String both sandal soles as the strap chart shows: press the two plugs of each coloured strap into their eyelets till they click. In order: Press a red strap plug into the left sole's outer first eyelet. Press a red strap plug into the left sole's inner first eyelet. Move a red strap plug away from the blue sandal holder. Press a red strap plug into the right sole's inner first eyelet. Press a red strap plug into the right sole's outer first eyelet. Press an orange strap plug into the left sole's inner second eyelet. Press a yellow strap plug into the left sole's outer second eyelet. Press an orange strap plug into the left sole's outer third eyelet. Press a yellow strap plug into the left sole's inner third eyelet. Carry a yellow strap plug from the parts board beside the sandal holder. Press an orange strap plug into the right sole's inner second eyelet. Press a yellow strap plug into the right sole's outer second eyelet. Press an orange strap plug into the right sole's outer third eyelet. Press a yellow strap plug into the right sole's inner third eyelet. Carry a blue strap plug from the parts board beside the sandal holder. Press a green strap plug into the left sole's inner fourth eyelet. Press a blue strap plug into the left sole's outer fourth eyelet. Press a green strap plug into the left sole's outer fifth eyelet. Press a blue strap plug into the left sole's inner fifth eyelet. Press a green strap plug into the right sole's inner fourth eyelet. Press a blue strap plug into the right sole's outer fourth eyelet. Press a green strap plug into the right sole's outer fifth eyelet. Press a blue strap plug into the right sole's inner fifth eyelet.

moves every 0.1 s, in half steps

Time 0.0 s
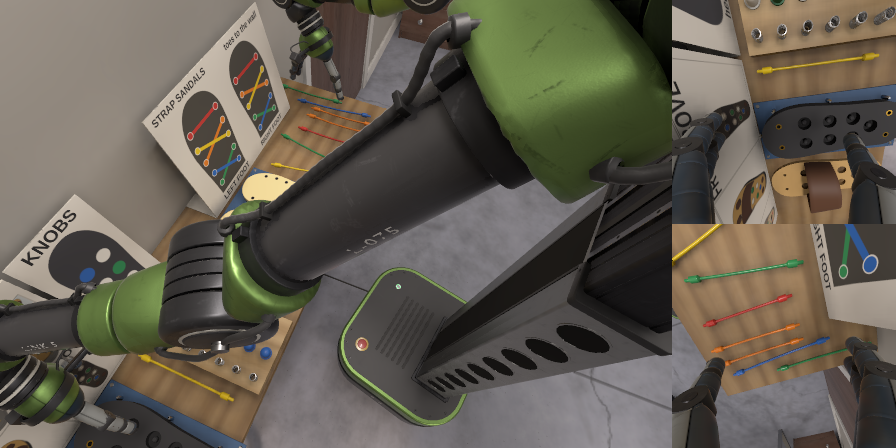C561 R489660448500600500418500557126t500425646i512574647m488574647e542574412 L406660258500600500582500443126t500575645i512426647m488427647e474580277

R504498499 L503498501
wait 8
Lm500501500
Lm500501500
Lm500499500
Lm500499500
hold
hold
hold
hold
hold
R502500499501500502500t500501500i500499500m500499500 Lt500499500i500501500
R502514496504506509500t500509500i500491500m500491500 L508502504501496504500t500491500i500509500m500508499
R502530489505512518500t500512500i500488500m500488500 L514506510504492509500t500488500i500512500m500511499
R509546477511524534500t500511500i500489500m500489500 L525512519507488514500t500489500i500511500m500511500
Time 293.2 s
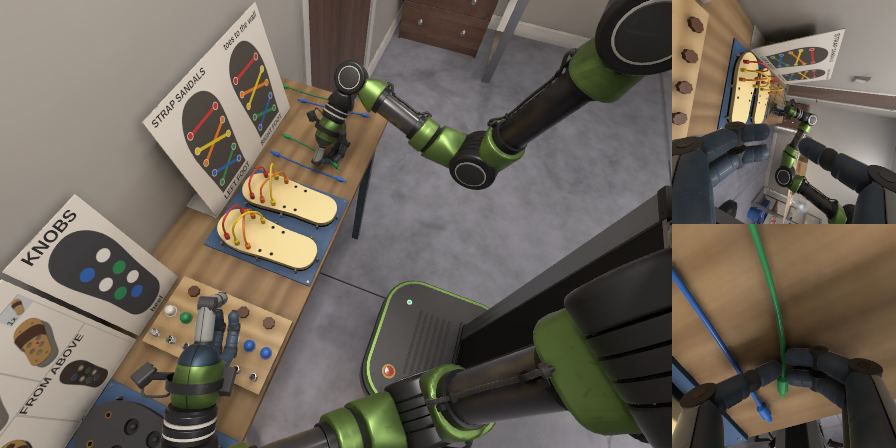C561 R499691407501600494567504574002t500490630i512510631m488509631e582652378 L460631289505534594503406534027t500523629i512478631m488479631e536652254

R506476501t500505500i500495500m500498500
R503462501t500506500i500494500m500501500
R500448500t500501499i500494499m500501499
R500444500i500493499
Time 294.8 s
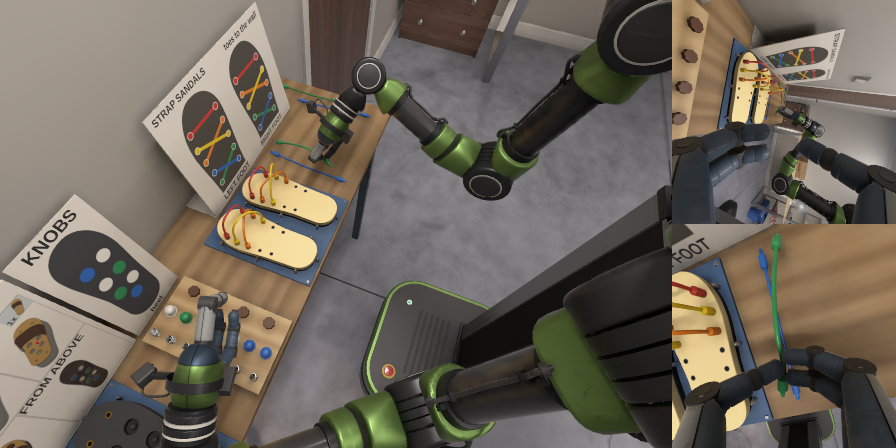C561 R492676396468595505553513583000t500491631i512507632m488508631e589654372 L460630289505534594503406534027t500523629i512478631m488479631e536652254

R454476410530472569500
R453474402528472570500t500507496i500494497m500495498
R451476388528470570500
R450480379528470570500t500507496
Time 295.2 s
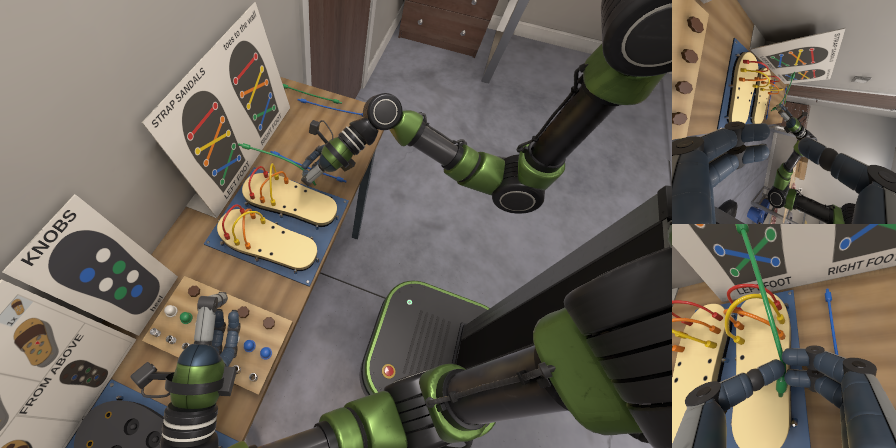C561 R482671379432573511532515593000t500492630i512507632m488507631e604656365 L460631289505534594503406534027t500523629i512478631m488479631e536652254

R446486380531472568500
R443492387533474567500m500496497
R438494397538478564500
R437494410537482559500
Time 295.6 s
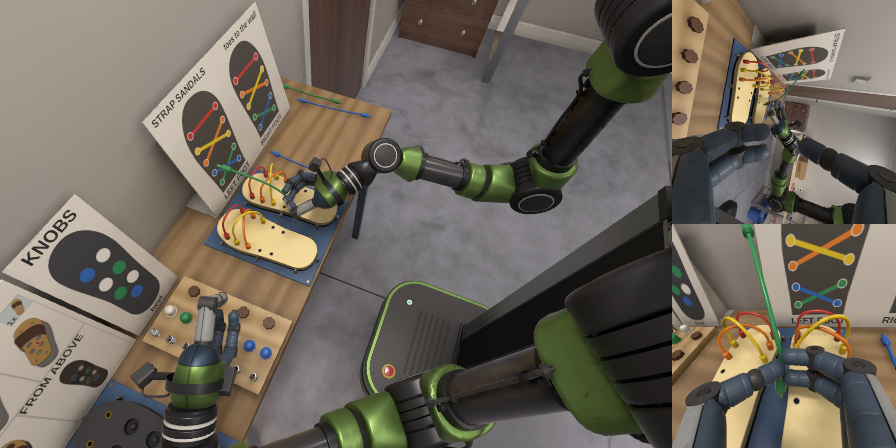C561 R472668360409540511514504599000t500492630i512507632m488507630e611655364 L460631289505534594503406534027t500523629i512478631m488479631e536652254

R445500429532488548500m500496498
R455506448527492537500
R472518469517496522500
R486522483511498512500
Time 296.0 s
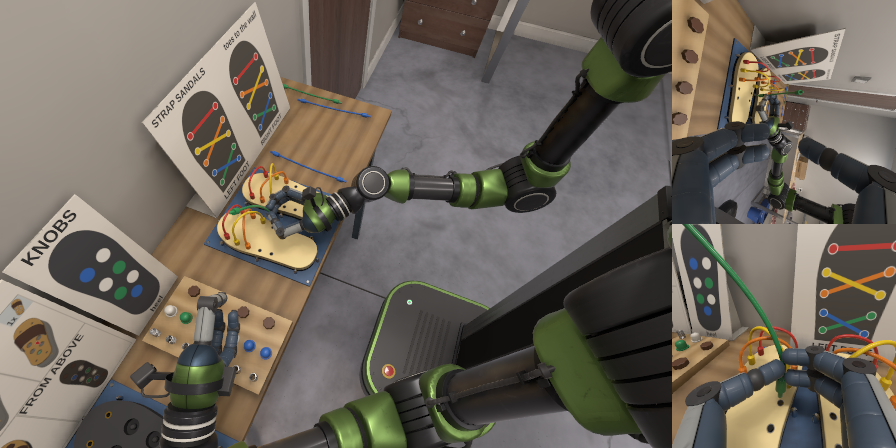C561 R464669352403520512511492599000t500492630i512507632m488507631e607656365 L460631289505534594503406534027t500523629i512478631m488479631e536652254

R496518493
hold
hold
hold
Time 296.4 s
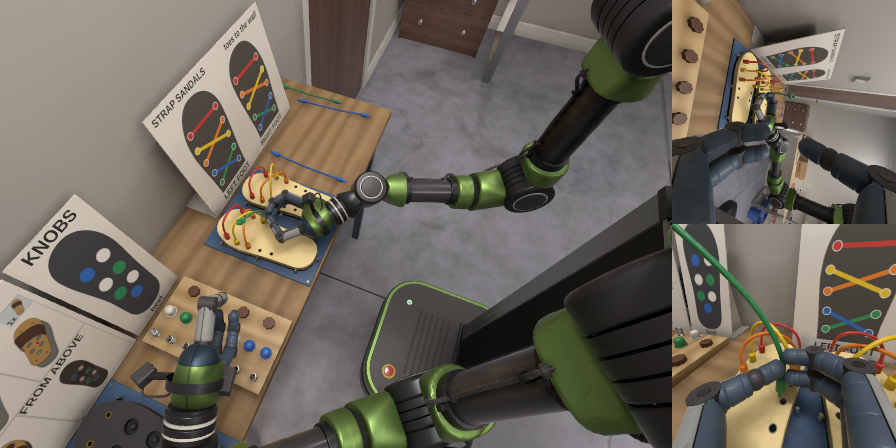C561 R463671351402517512510490599000t500492630i512507632m488507631e606656365 L460631289505534594503406534027t500523629i512478631m488479631e536652254

hold
hold
hold
hold
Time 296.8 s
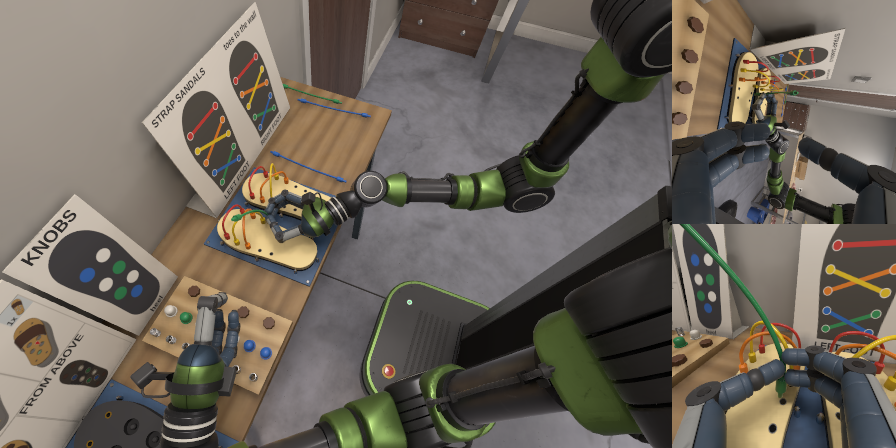C561 R463671351402517512510490599000t500492630i512507632m488507631e606656365 L460631289505534594503406534027t500523629i512478631m488479631e536652254

hold
hold
hold
hold
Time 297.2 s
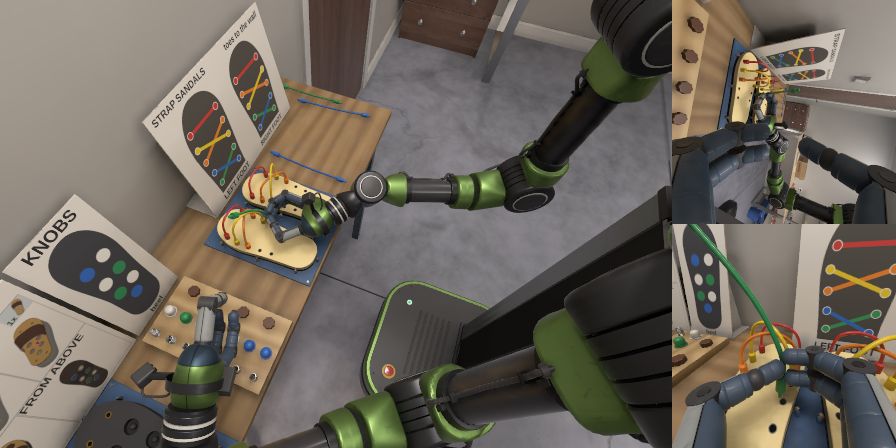C561 R463671351402517512510490599000t500492630i512507632m488507631e606656365 L460631289505534594503406534027t500523629i512478631m488479631e536652254

hold
hold
hold
Ri500495497m500497498
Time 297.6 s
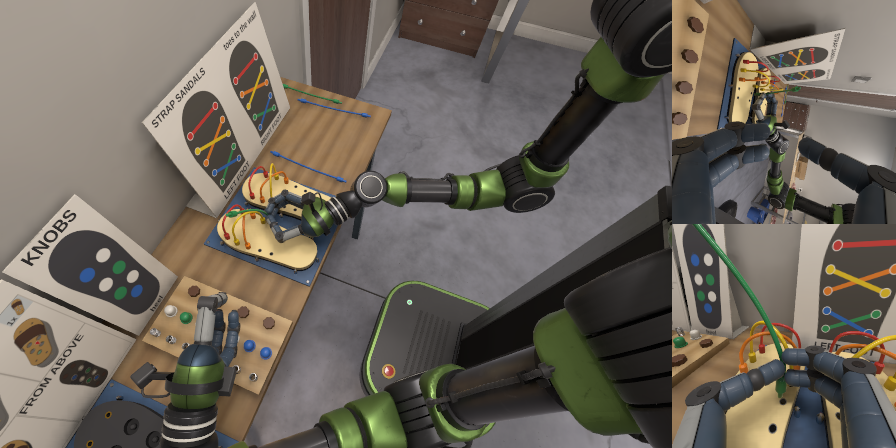C561 R463671351402517512510490599000t500492630i512507632m488507631e606656365 L460631289505534594503406534027t500523629i512478631m488479631e536652254

Rt500505498i500496498m500498499
Rt500504498
hold
hold
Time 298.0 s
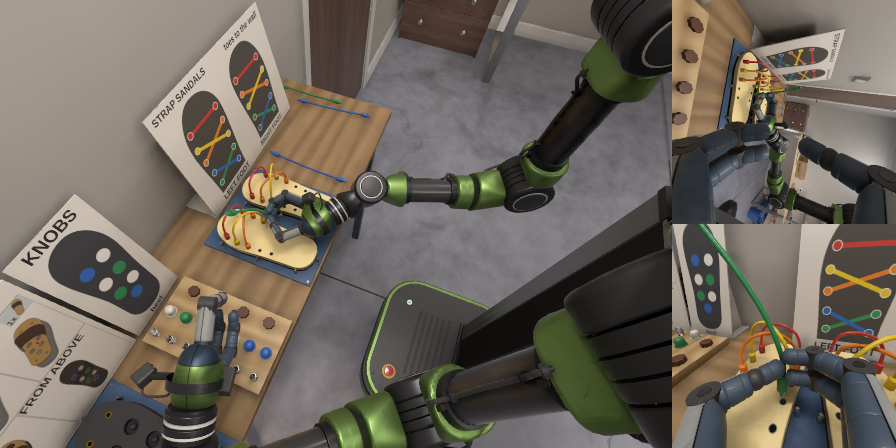C561 R463671351402517512510490599000t500492631i512507632m488508631e606656365 L460631289505534594503406534027t500523629i512478631m488479631e536652254

hold
hold
hold
hold
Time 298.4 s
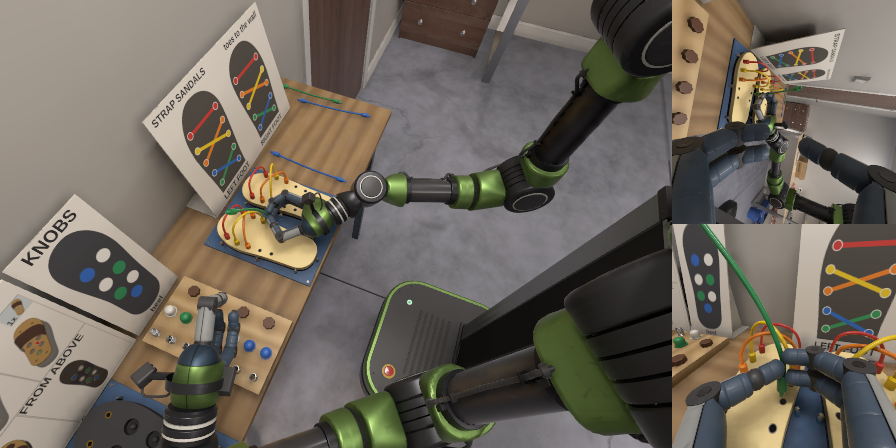C561 R463671351402517512510490599000t500492631i512507632m488508631e606656365 L460631289505534594503406534027t500523629i512478631m488479631e536652254

hold
hold
R501506502509500499500
R501512502516500499500
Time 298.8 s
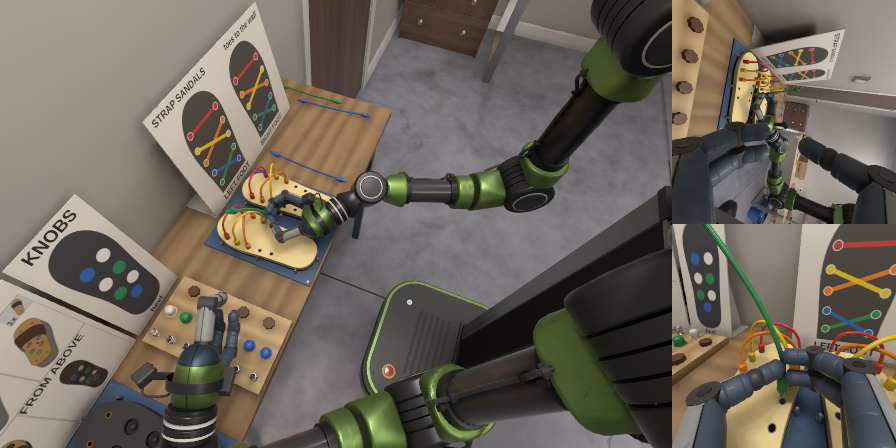C561 R463672351402517512510488599000t500492631i512507632m488508631e606656365 L460631289505534594503406534027t500523629i512478631m488479631e536652254

R500514500
R500510500
R501508502503500501500
R501508502
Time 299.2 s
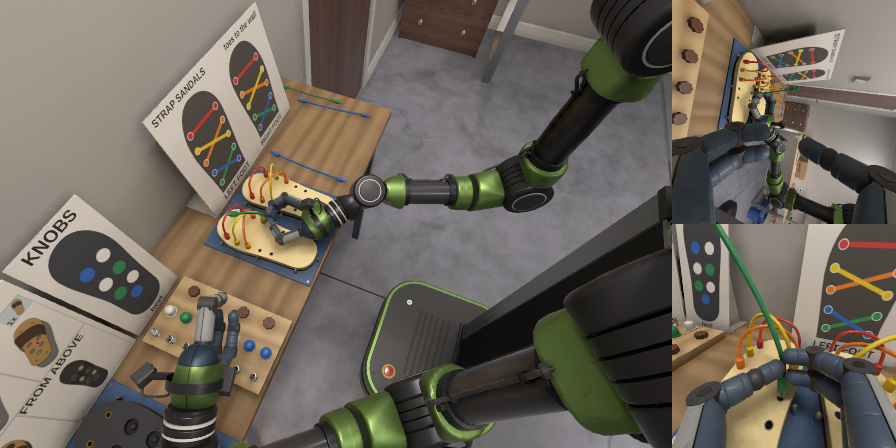C561 R463674351402517513510483598000t500492631i512507632m488508631e606656365 L460631289505534594503406534027t500523629i512478631m488479631e536652254

R504508502
hold
R506502501
hold
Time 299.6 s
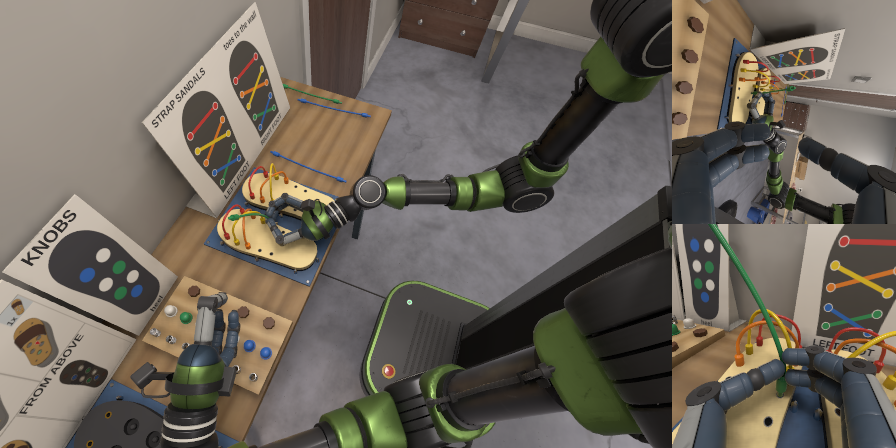C561 R463675351402517513510483598000t500492631i512507632m488508631e606656365 L460631289505534594503406534027t500523629i512478631m488479631e536652254

hold
hold
hold
hold
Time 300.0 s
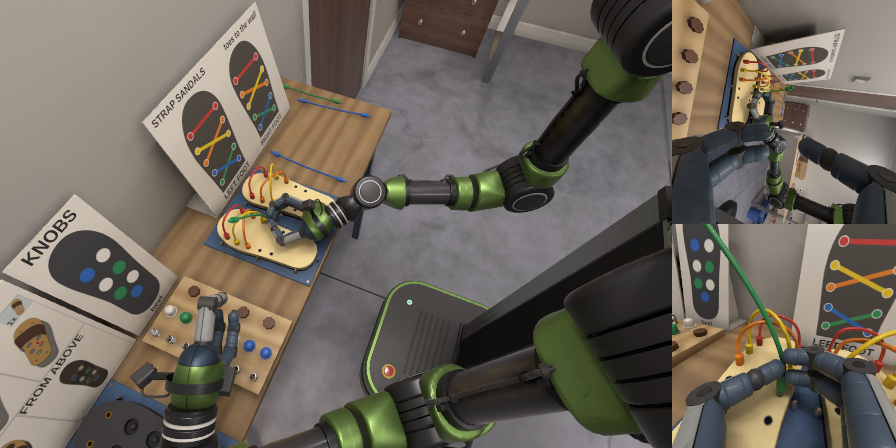C561 R463675351402517513510483598000t500492631i512507632m488508631e606656365 L460631289505534594503406534027t500523629i512478631m488479631e536652254

hold
Rt500505497
hold
hold
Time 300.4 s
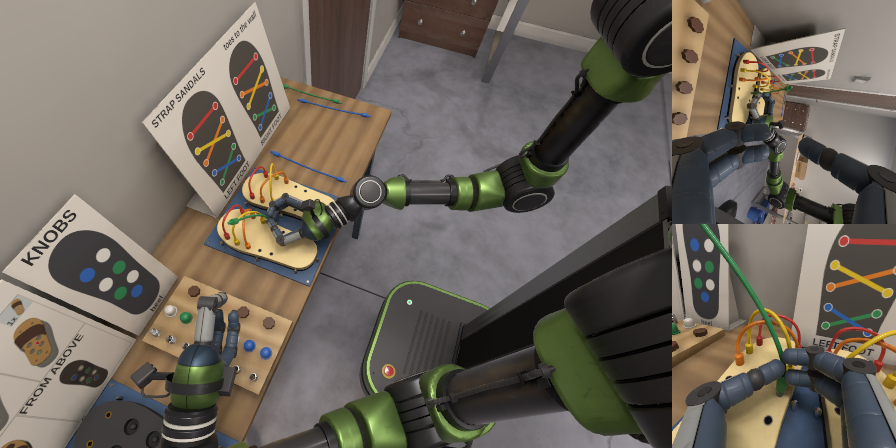C561 R463675351402517513510483598000t500492631i512507632m488508631e606656365 L460631289505534594503406534027t500523629i512478631m488479631e536652254

hold
Rm500497498
hold
hold
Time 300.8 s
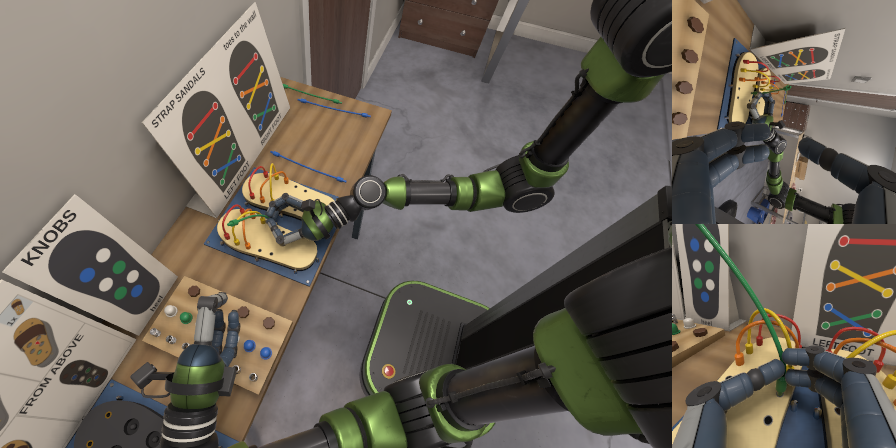C561 R463675351402517513510483598000t500492631i512507632m488508631e606656365 L460631289505534594503406534027t500523629i512478631m488479631e536652254

Ri500495497
hold
Rt500506496
hold
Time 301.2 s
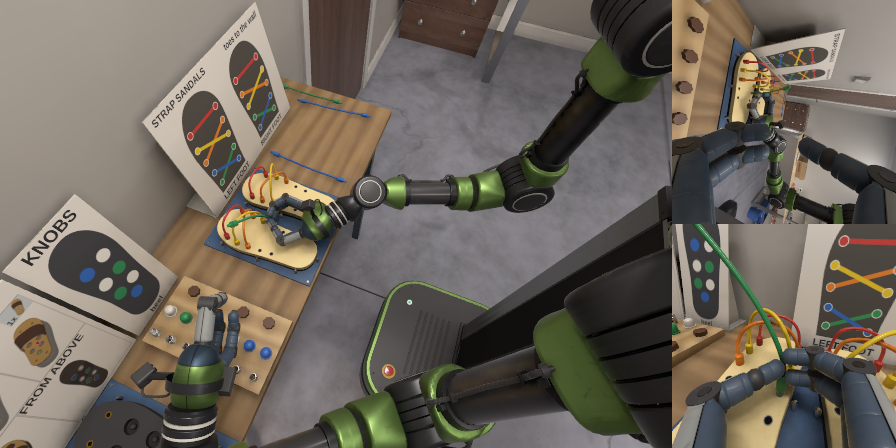C561 R463675351402517513510483598000t500492630i512507632m488508631e606656365 L460631289505534594503406534027t500523629i512478631m488479631e536652254

hold
Rm500496498
hold
hold
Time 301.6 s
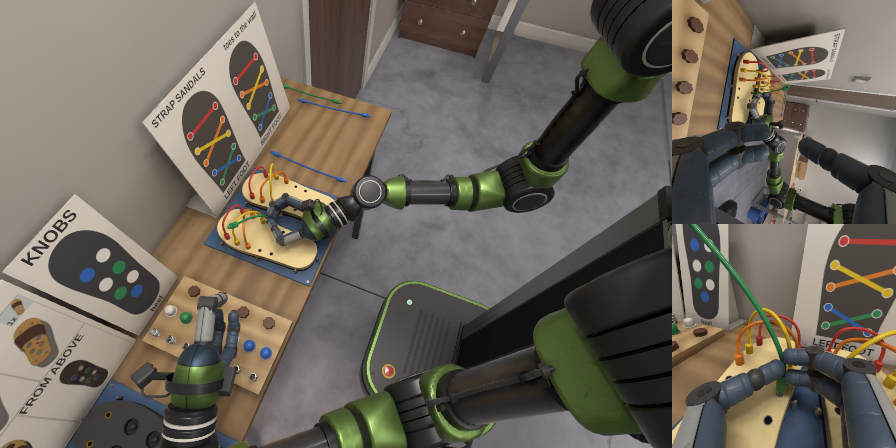C561 R463675351402517513510483598000t500492630i512507631m488508631e606656365 L460631289505534594503406534027t500523629i512478631m488479631e536652254

hold
R504500499t500507496i500494497
R506502498
R508504497
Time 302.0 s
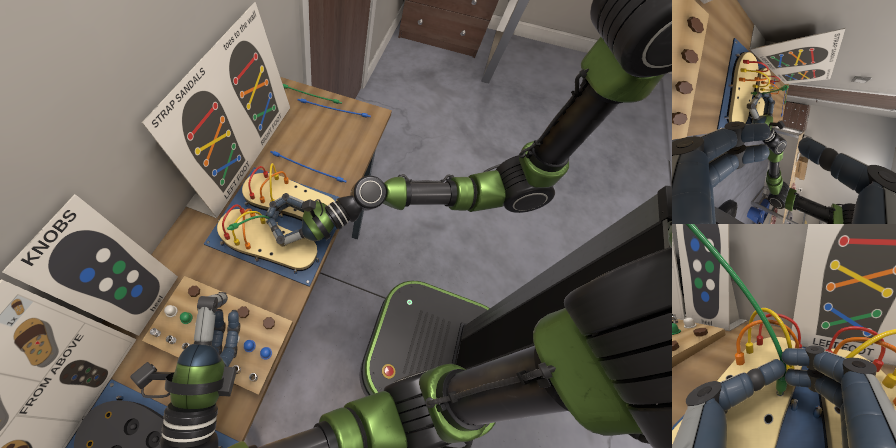C561 R464675351402517513510483598000t500492630i512507631m488508631e606656365 L460631289505534594503406534027t500523629i512478631m488479631e536652254

R509506499t500507495m500495497
R507508500
R507510500
R504512499
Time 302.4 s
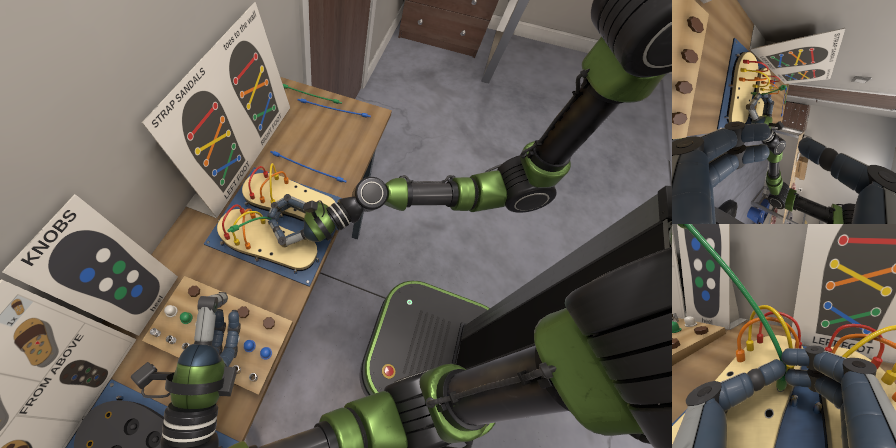C561 R464676351402517513510483598000t500493630i512507631m488508631e607656365 L460631289505534594503406534027t500523629i512478631m488479631e536652254

R504514499i500494497
R502514499
R502516499
R502518499
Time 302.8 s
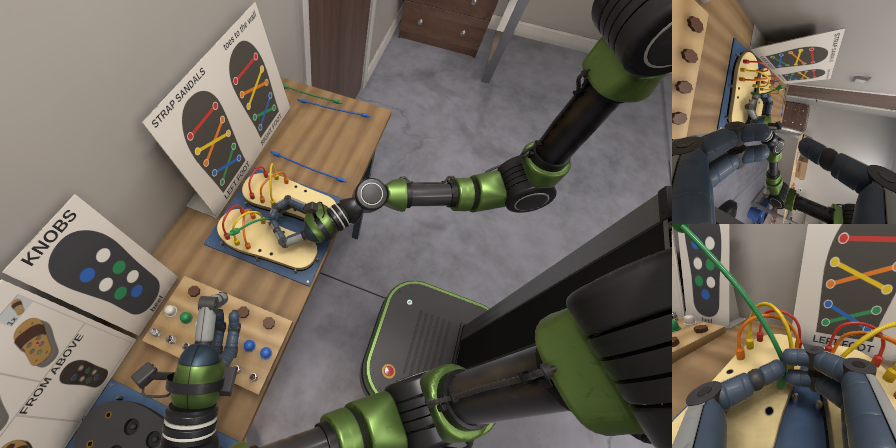C561 R465677351402516513510483598000t500493630i512507631m488508631e607656365 L460630289505534594503406534027t500523629i512478631m488479631e536652254

R504520499
R504520499
hold
hold
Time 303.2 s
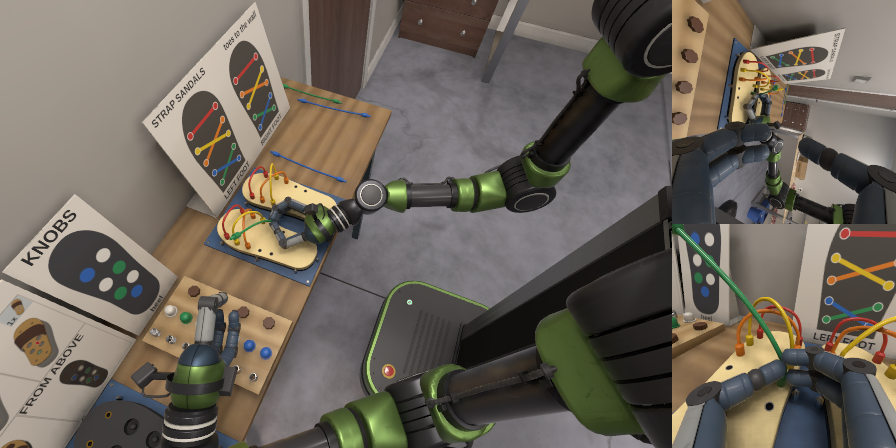C561 R465678351402516513510483598000t500493630i512507631m488509631e607656365 L460631289505534594503406534027t500523629i512478631m488479631e536652254

Rt500507496
hold
hold
hold
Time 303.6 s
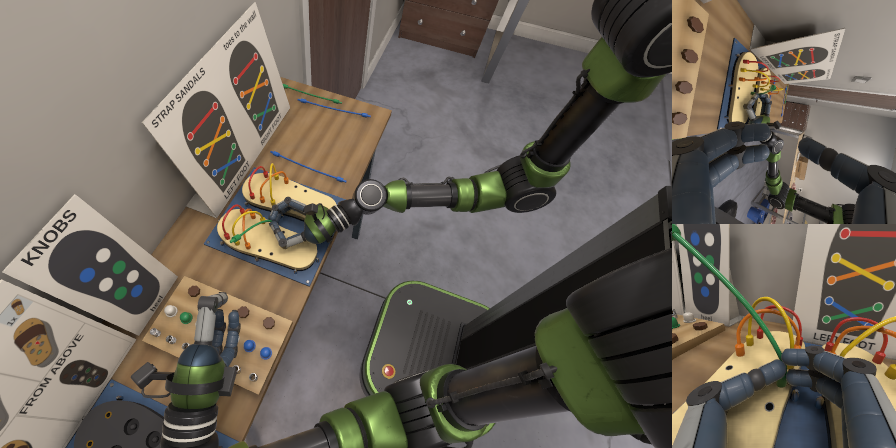C561 R465678351402516513510483598000t500493630i512507631m488509631e607656365 L460631289505534594503406534027t500523629i512478631m488479631e536652254

hold
hold
hold
hold
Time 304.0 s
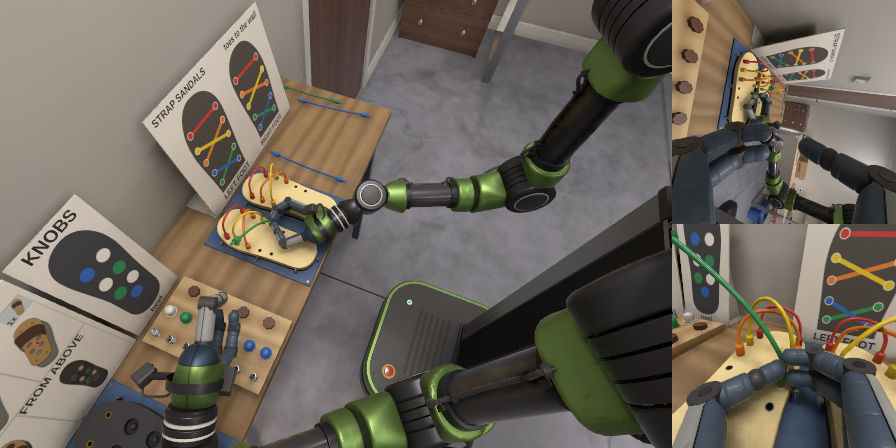C561 R465678351402516513510483598000t500493630i512506631m488509631e607656365 L460630289505534594503406534027t500523629i512478631m488479631e536652254

hold
hold
hold
hold
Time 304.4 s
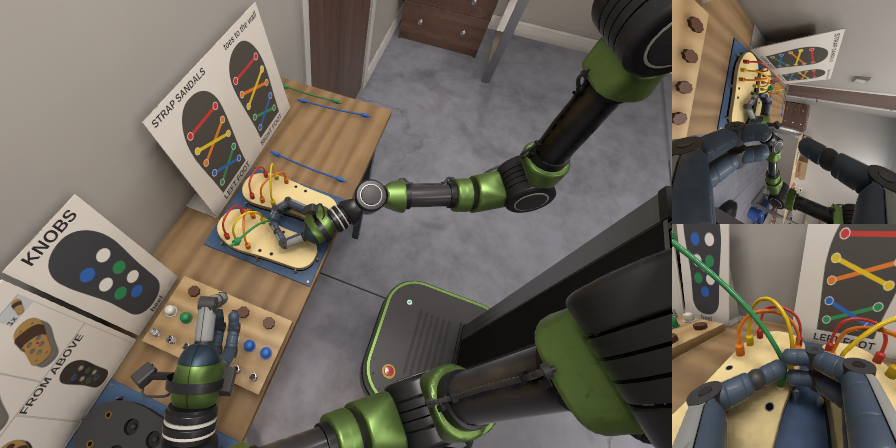C561 R465678351402516513510483598000t500493630i512506631m488509631e607656365 L460630289505534594503406534027t500523629i512478631m488479631e536652254

hold
R504502499
R504496499t500502497i500499498m500498498
R504494499t500491499i500509499m500508499
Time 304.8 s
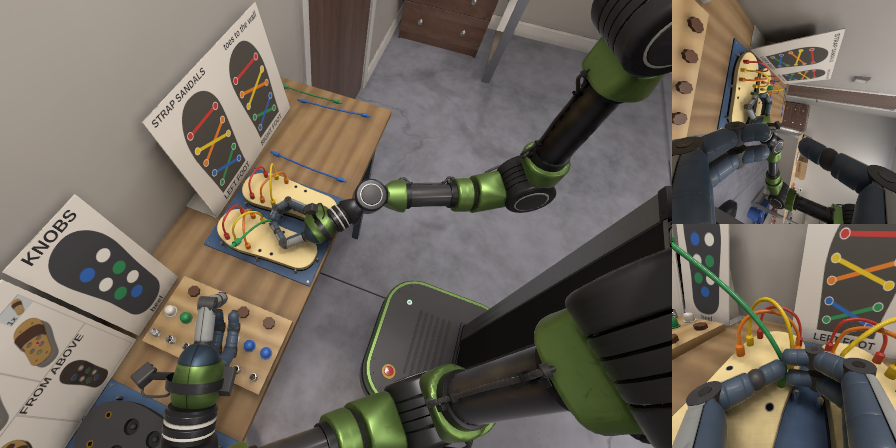C561 R465678351402517513510483598000t500493629i512507631m488509631e607656365 L460631289505534594503406534027t500523629i512478631m488479631e536652254

Rt500482500i500516500m500511499
R509496499t500481500i500517500m500517500 L503498501
R513494498i500514501
R527494497i500508500
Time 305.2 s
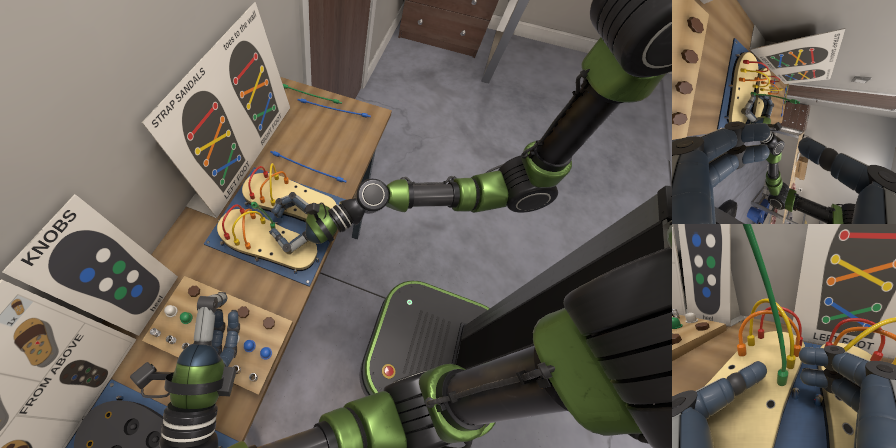C561 R466677351402517513510483598034t500474629i512524631m488524630e608656365 L460631289505534594503406534027t500523629i512478631m488479631e536652254

R538492496t500498500
R553486493
R558476497503498501500
R549462515522486500500
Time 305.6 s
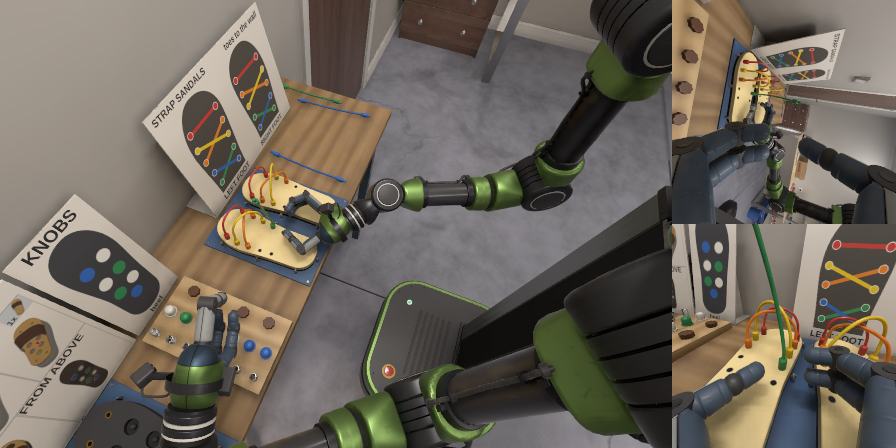C561 R474675350402517513509482598037t500473629i512527631m488526630e615655366 L460631289505534594503406534027t500523629i512478631m488479631e536652254

R531452539543474500500
R509452564564464498500
R495462578572460495500
R488472593574458491500
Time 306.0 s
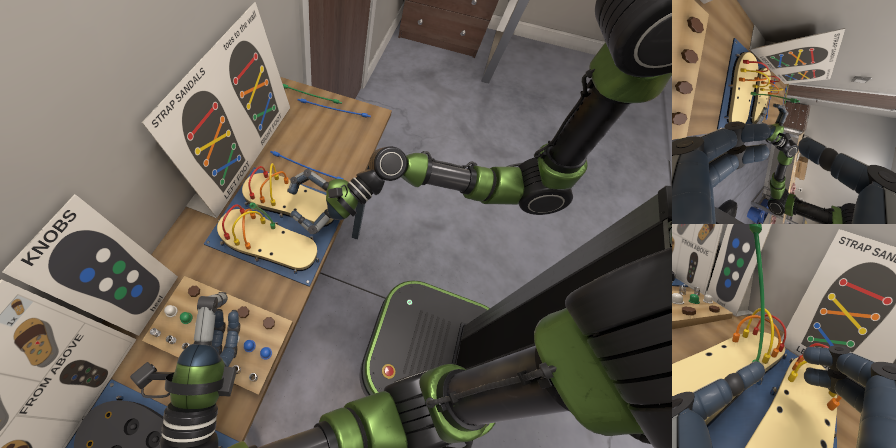C561 R476667360401516498490449585037t500473629i512527631m488526630e616655363 L460631289505534594503406534027t500523629i512478631m488479631e536652254

R490480603573458490500
R497490613572458485500
R502496621570456482500
R507502628568454479500
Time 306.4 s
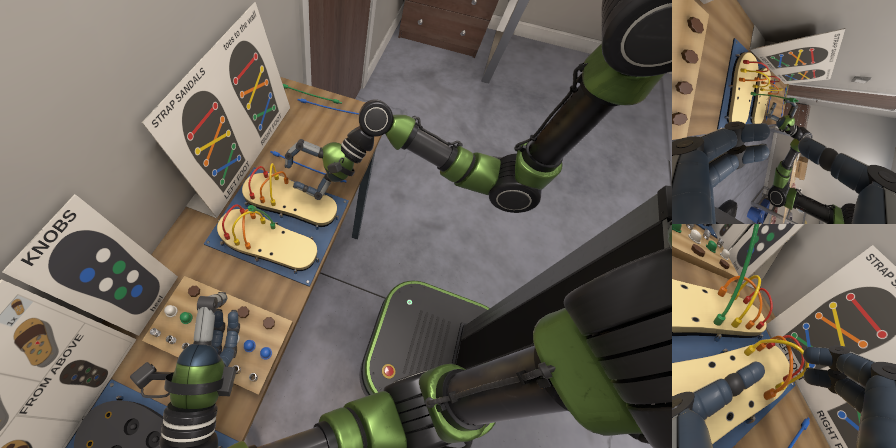C561 R475666375405526484469424557037t500473629i512527631m488526630e602656365 L460631289505534594503406534027t500523629i512478631m488479631e536652254

R511508630565452475500
R512514632564450474500
R509520631561448473500
R506528631560446471500
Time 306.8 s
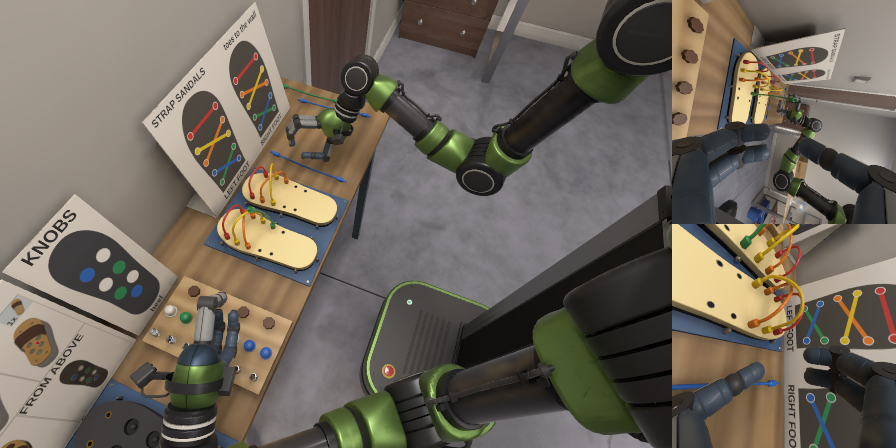C561 R477669400419550470446416508037t500473629i512527631m488526630e586654375 L460631289505534594503406534027t500523629i512478631m488479631e536652254

R504534628559446470500
R502538624559444470500
R500540621558444468500
R501538620558444468500
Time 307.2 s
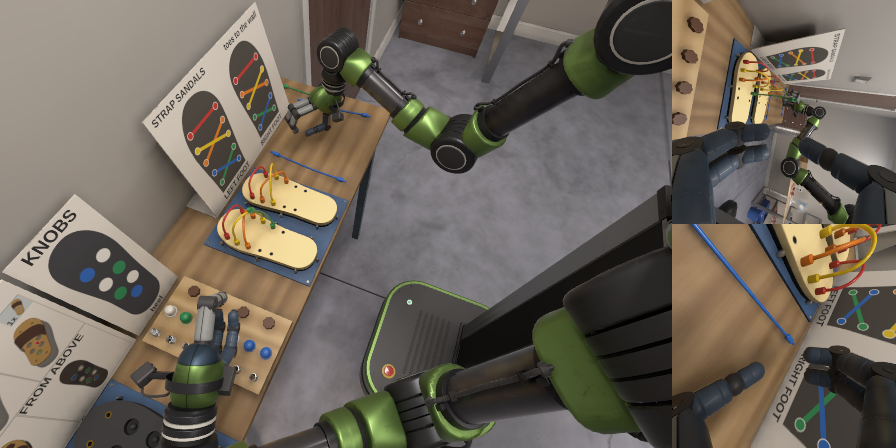C561 R478676418437570467438429468037t500473629i512527631m488526630e572648386 L460631289505534594503406534027t500523629i512478631m488479631e536652254

R504532618557446466500
R510524619557446466500
R510516619556446462500
R513508619555446460500
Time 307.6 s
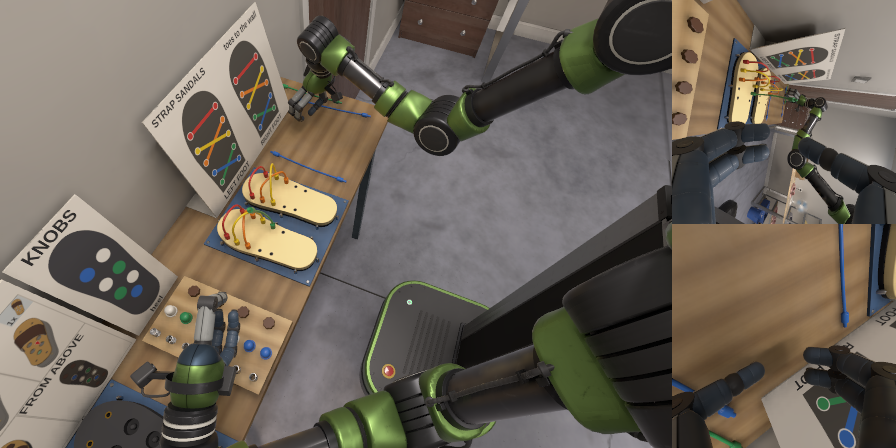C561 R480681439462589476443457430037t500473629i512527631m488526630e561641393 L460631289505534594503406534027t500523629i512478631m488479631e536652254

R512500618554446459500
R512494608549452462500
R508492591543460466500
R506500566532470476500
